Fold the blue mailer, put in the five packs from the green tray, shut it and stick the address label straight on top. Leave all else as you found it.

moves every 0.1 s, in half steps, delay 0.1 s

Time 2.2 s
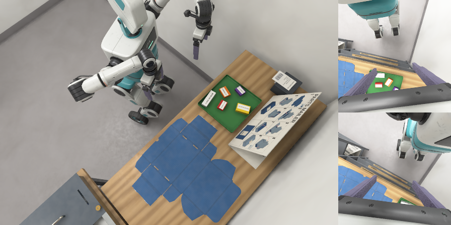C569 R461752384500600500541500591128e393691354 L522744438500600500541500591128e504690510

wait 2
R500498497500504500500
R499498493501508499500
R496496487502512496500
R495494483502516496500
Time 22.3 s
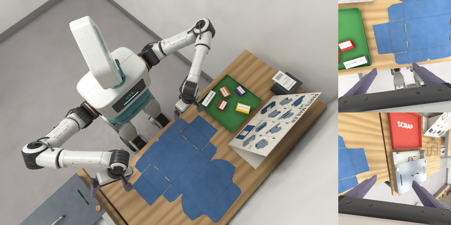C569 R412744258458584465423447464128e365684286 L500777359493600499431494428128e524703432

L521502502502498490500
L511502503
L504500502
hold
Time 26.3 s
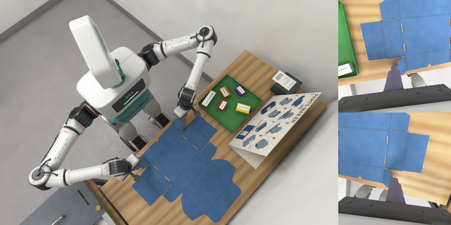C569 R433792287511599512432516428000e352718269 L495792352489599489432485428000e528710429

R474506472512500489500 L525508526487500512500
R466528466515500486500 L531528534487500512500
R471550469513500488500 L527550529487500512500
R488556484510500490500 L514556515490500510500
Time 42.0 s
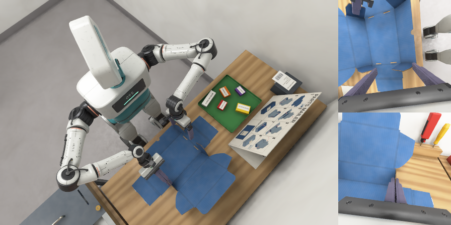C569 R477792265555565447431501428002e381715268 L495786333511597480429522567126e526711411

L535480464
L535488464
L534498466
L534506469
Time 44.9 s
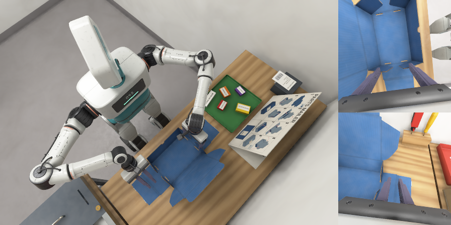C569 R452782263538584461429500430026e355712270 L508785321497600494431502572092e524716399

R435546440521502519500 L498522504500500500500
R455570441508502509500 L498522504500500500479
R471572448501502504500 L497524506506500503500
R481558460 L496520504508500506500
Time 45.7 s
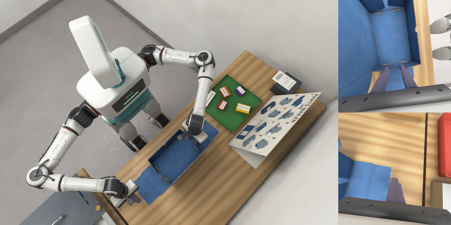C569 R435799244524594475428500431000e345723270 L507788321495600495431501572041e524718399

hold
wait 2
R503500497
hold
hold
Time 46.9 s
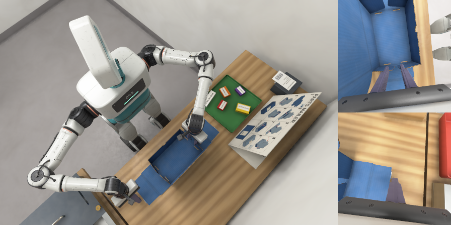C569 R435802244524594475428500430000e346725269 L507788321496600493431503572041e525718399

R501522499 L500524500486498485483
R506510503 L500524503492498491500
R508504509 L499516501497498497500
R511504509 L496516501
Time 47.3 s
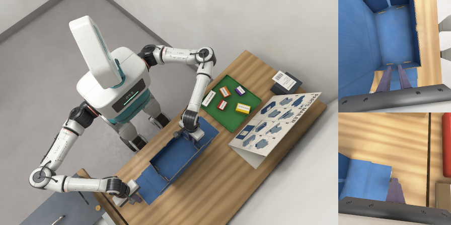C569 R435805244524594475428500430000e346727269 L508789320505599484431515570023e526716403

R511504509 L493518498
L490520495
R506502503 L488520493
R504496502504500499500 L488520493e495500486
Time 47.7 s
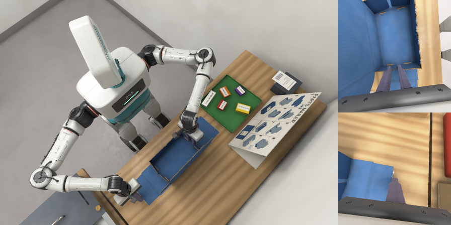C569 R436805246524594475428499430000e347727268 L507789319506599484430516570023e525716402

R504488502504500496500 L489520494
R506478503506500492500 L492520500
R507474504510498490500
R508474506513498488500 L498518504
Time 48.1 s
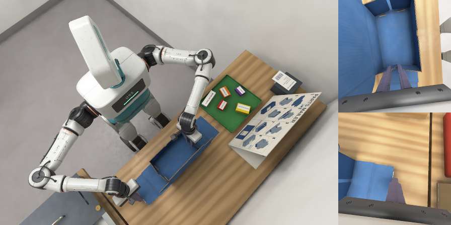C569 R437802246527594478429505430000e345727269 L505790317506598484430516570023e524715399

R512472507515500483500 L498518504
R517470512516500482500
R521470516516500482500
R521472519516500485500
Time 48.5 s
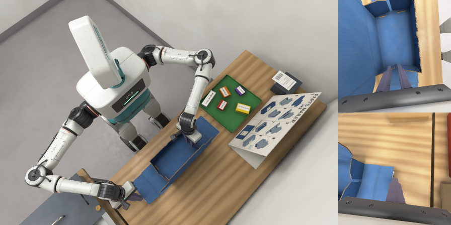C569 R439796247538592489430520431000e341728270 L505790317506598484430516570023e524715399

R522476521515500486500
R525480521510500488500
R525484523509500492500
R527494526503500497500
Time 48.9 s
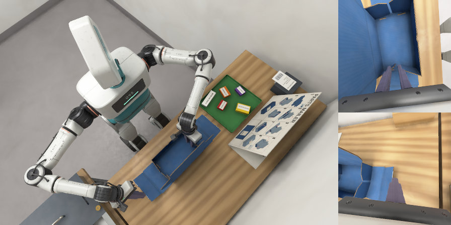C569 R443791251546589496432532434000e339729271 L505790318506599484430516570024e524716399

R529504528499498501500
R530514529494498505500
R527526529490500512500
R519544520484500521500e557474485
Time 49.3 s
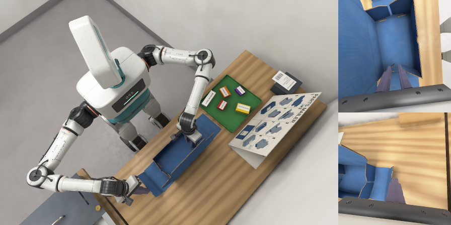C569 R448791257543590494432528433000e343727270 L505790318506599484430516570024e524716399

R508552506478500523500e564474486
R499554499477500525500e563484488
R493550496479500522500e555488492
R496540496487500512500
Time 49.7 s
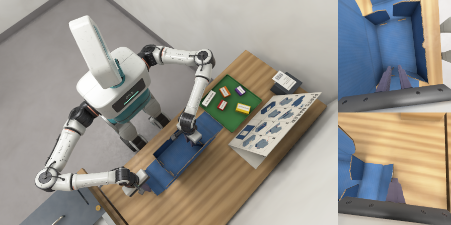C569 R449802258527594479429505430000e356722267 L505791318506599485430515570024e524716399

R499516496
hold
hold
hold
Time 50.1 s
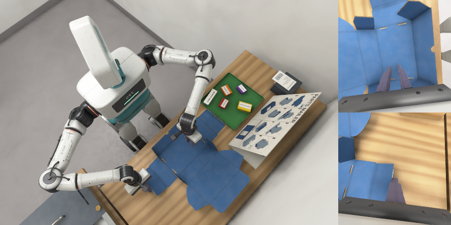C569 R449805257525594475429500430000e360722266 L505792318505599485430514570024e524716399

hold
hold
R488480487 L498476504
R481454477 L497448508
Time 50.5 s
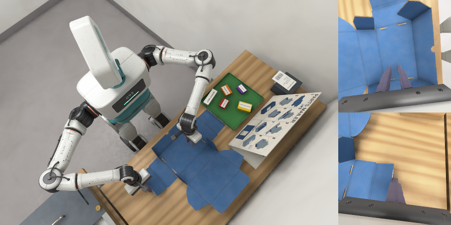C569 R448805257524594476429500430000e360722266 L505791318505599485430514570024e524716399

R495420483 L498430516
R516402499 L501428524500500500540
R545408518496500498500e534454507 L507438543497500497540
R568426532492500494540e556450507 L511452561496498496540
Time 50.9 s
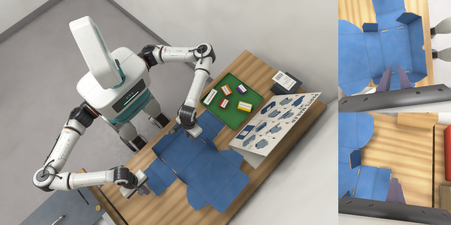C569 R449787255525594475428501430000e357718268 L505776323506599484430515570024e524711404

R586452545488500490540e570458508 L516470567495498494540
R597474554485500487540e582468508 L518484566495500494540
R599490558486498485540e589474513 L515492554496500496540
R593500558489498488522 L510494540499498499540
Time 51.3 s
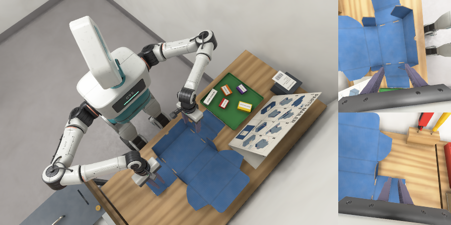C569 R469777265532588466429499430034e372709269 L508770337510597479431522569085e526708420

R573514549493500493500 L504496521501500499529
R552522541497500494500 L500500506501500499500
R526516522
hold
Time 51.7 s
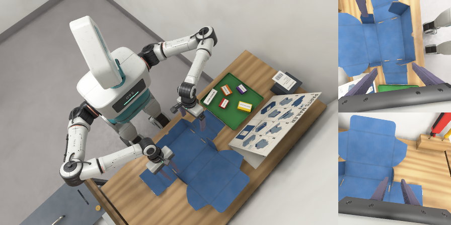C569 R483780276536585463429500430045e390706273 L509770341511597479431523568125e527708426

R500500500
hold
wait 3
R497500500
hold
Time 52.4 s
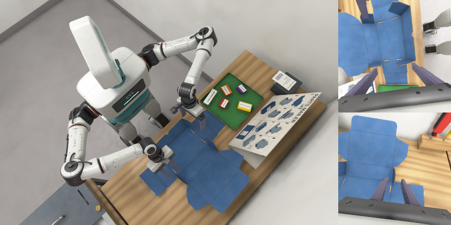C569 R483780276537585463429500430045e391707273 L509770341511597479431523568125e527708425

hold
R500500500
hold
R507514496
R517540489499500499500
R523556484
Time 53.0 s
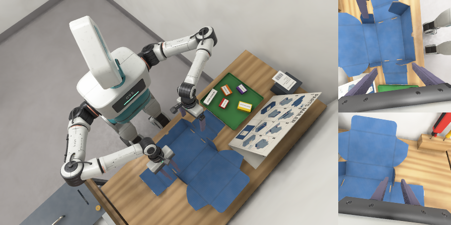C569 R484781275537585463429500430045e391707273 L509770341511597479431523568125e527708425

R526556481499500499500e527524499
R519542485
hold
R501504501500500500460
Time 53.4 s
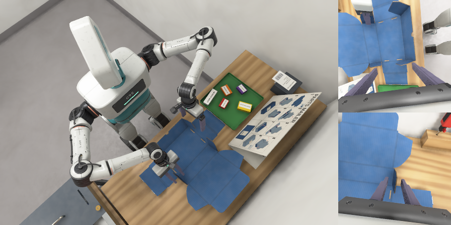C569 R489793272538585462429500430045e396713272 L509770341511597479431523568125e527709425

R503500503500500500460
R501500501497500497460
R497498503493500493500
R494498505490500490460 L500500500
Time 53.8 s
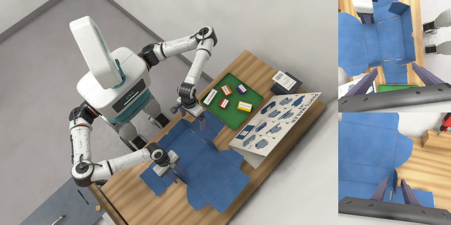C569 R489793272538584461429500430041e397713272 L509770341511597479431523568125e527709425

R494500505488500490480
R486500494490500493500 L496500496
R472500476 L488500487
R462502459500500500500e450500484 L479500478
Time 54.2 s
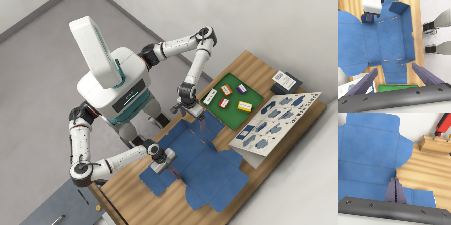C569 R487793273544578455429500430002e395713272 L509770341511597479430523568125e527708425

R457502458e445498486 L473500474
R464502471494500497500 L471500472
R479502489485500487500 L474502472
R489502502482500484500 L478508477
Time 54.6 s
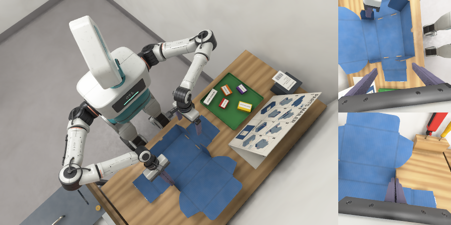C569 R479793265546576454429500429002e384714268 L503770335511597479431523568125e525706418

R493502507485500487500 L486514485e495496486
R496502507490500490500 L495514494
hold
hold
